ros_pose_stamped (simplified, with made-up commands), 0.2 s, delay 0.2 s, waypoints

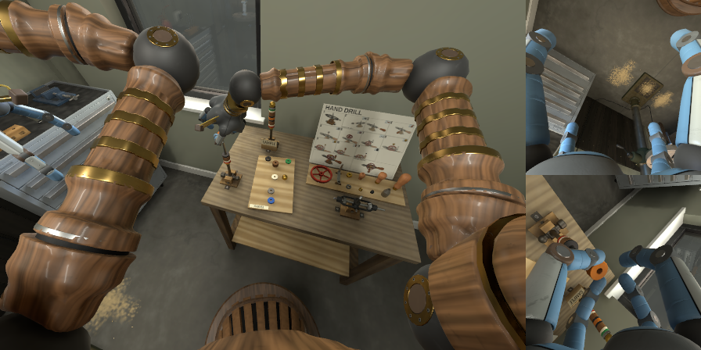R 703 100 314, 50 40 -77, 87 -21 45, 36, tips 0 -31 179, 25 0 175, 0 25 175, -33 2 178. L 490 532 427, 5 1 -100, -56 -83 -4, 195, tips 0 110 179, 110 0 179, 0 -110 179, -110 0 179. Camera 113 -7 761, 61 -7 -79, -10 -99 0
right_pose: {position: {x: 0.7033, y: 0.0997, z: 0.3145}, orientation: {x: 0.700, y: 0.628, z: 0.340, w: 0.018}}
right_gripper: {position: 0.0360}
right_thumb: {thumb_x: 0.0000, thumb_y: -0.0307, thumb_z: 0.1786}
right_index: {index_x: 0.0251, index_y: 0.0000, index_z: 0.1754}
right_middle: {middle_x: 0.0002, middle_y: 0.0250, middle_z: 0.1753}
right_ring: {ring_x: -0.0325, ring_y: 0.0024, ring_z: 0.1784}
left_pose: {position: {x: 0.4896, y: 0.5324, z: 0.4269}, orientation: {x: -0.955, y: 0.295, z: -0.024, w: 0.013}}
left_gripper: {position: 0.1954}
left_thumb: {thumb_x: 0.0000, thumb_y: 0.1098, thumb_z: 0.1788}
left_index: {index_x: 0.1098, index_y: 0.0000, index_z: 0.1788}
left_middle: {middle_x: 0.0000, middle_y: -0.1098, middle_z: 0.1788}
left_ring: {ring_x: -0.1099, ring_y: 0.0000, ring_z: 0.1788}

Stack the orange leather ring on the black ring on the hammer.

right_pose: {position: {x: 0.7033, y: 0.1012, z: 0.3004}, orientation: {x: 0.701, y: 0.628, z: 0.337, w: 0.019}}
right_gripper: {position: 0.0210}
right_thumb: {thumb_x: 0.0000, thumb_y: -0.0254, thumb_z: 0.1765}
right_index: {index_x: 0.0248, index_y: 0.0000, index_z: 0.1752}
right_middle: {middle_x: 0.0002, middle_y: 0.0247, middle_z: 0.1752}
right_ring: {ring_x: -0.0244, ring_y: -0.0034, ring_z: 0.1752}
left_pose: {position: {x: 0.4896, y: 0.5319, z: 0.4271}, orientation: {x: -0.955, y: 0.295, z: -0.025, w: 0.013}}
